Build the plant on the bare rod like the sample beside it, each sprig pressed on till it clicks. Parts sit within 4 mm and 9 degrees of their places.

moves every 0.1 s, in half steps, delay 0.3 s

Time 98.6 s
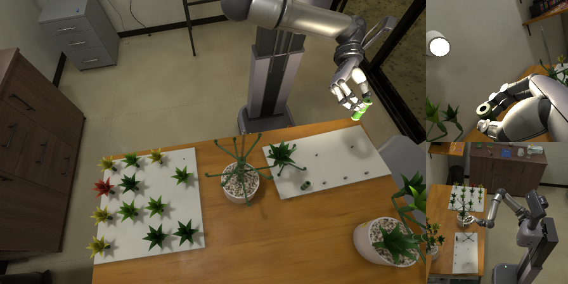C561 R579602328543531415411501455012t513525604i520549605m506551606r492536547e510574389

hold
hold
hold
hold
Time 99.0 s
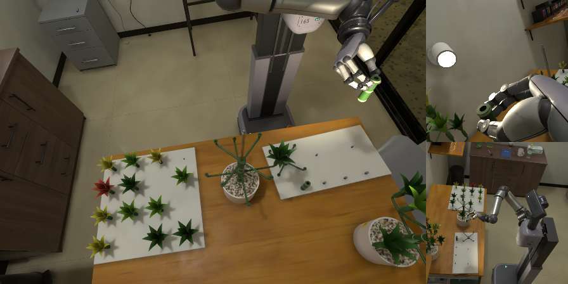C561 R578594330545531416412501453012t513525604i520549605m506551606r492536547e508573391

hold
hold
R504500502
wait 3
B500499500
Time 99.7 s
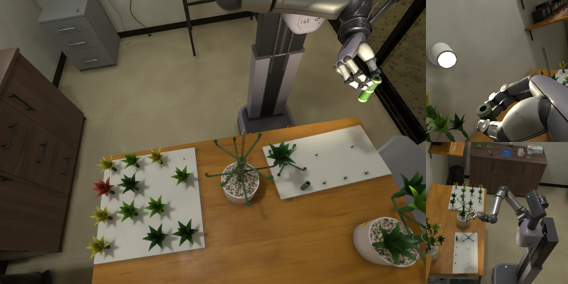C561 R578594330545531416412501453012t513525604i520549605m506551606r492536547e508573391

B500494500
B500483500
B500471500
B500459500
B500450500
